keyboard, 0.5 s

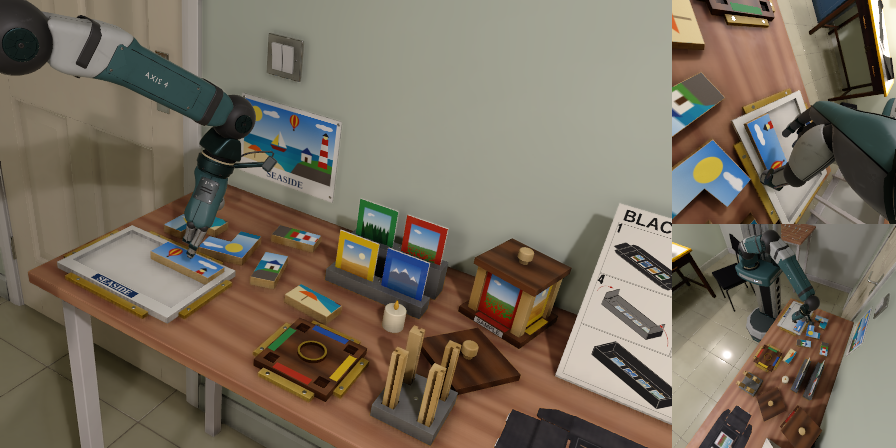R -188 588 981, -19 90 40, -24 36 -90, 41, tips 15 8 124, 15 85 126, 6 44 74. Base. Camera 664, 5 48 88, 99 -11 0

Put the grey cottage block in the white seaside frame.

> d38 r15 s8 i15 q21 l16
